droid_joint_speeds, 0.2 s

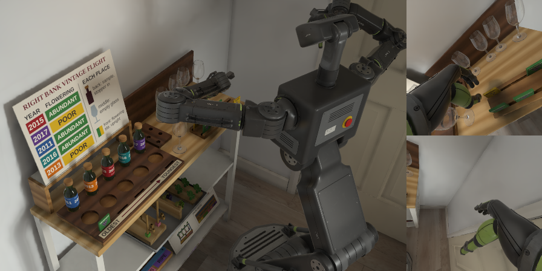R joints 103 78 -61 129 -96 105 -119, 366 -332 331, 0 0 -100, 96 -27 0, 96, tips 15 -12 123, 21 106 124, 4 106 125, -13 107 122, -28 104 102. L joints 95 51 -104 127 45 -84 98, 461 199 120, 6 3 -100, -96 -28 -7, 22, tips 15 -29 124, 24 -65 125, 6 -65 125, -10 -40 66, -22 -39 59. Torso joints 430. Base. Camera -748 1101 1256, 60 -47 -65, -59 -81 4

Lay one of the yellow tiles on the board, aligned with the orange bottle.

[0.00, 0.00, 0.00, 0.00, 0.00, 0.00, 0.00, 0.00, 0.000, 0.000, 0.000, 0.000, 0.000, 0.000, 0.000, 0.000, 0.000, 0.000, 0.000, 0.000, 0.000, 0.000, 0.000, -0.22, -0.25, -0.05, -0.17, -0.21, 0.01, 0.17, 0.78, 0.000, 0.000, 0.000, 0.000, 0.000, 0.000, 0.000, 0.000, 0.000, 0.000, 0.000, 0.000, 0.000, 0.000, 0.000, 0.000, 0.000, 0.000, 0.00]
